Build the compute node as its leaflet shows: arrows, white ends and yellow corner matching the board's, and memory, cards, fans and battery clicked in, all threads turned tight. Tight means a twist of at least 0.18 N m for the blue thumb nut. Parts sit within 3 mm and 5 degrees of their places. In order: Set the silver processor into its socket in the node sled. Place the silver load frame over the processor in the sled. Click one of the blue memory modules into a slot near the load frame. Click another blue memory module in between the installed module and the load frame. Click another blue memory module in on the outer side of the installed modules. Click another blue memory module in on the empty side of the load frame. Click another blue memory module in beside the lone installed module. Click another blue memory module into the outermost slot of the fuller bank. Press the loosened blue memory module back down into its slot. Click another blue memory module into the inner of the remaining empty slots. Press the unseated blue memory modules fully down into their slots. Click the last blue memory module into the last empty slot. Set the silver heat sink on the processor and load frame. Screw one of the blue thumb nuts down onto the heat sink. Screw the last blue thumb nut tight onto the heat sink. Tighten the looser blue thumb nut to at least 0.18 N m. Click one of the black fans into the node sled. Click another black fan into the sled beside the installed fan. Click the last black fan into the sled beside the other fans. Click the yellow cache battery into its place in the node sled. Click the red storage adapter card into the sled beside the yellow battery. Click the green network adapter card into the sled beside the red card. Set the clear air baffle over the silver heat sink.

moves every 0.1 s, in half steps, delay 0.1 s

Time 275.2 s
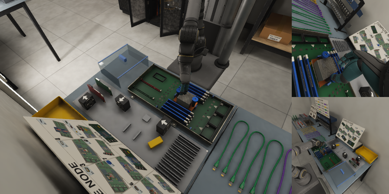C554 R532638365501600500480500402035t513516605i517564605m504564605e554581466

R489500507500412500500e454500469
R489500507500412502500e465498454
R489498507498414502500e477494442
R489500507500418500500e494492430
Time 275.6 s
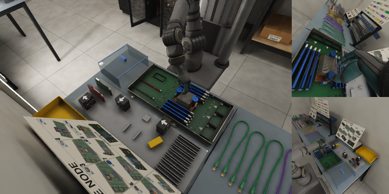C554 R530638367501600500540500408035t513516605i517564605m504564605e545581462

R489500505500424500500e507492421
R493506505498440500500e509496435
R494516503498460502500e499500460
R496520502500480500500e494502481
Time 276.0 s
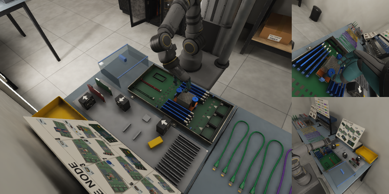C554 R529639368501600500577500436035t513516605i517564605m504564605e545580449

Re493502493
hold
hold
R498510500500500502500
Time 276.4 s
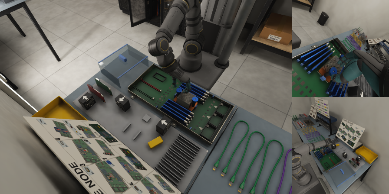C554 R529641368501600500583500444035t513516605i517564605m504564605e544580447

R498522502
R496530502
R496530502
R498520500
